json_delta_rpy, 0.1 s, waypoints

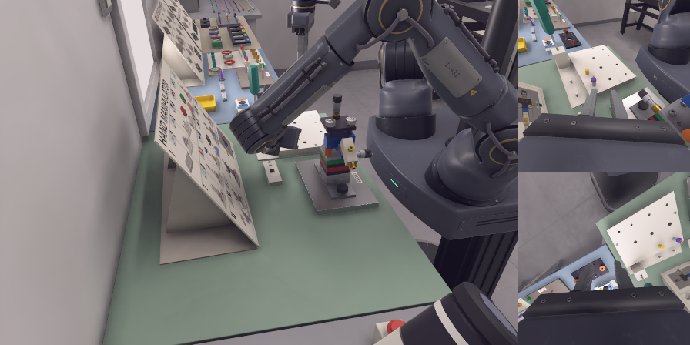R 310 -351 976, 0 0 -100, 41 91 0, 38. L 424 -46 875, -43 -74 -51, -86 52 -2, 24. Base. Camera 587 753 1323, -10 -82 -56, -99 14 -4

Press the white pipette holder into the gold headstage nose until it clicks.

{"right": {"position": {"x": 0.1, "y": -0.3, "z": -0.1}, "rotation": {"roll": -0.1, "pitch": -0.4, "yaw": 0.4}}, "left": {"position": {"x": -0.3, "y": -50.8, "z": -31.7}, "rotation": {"roll": 0.2, "pitch": 1.2, "yaw": 1.0}}, "base": {"forward": 0.7, "left": 0.3, "turn_left": 0.0}}
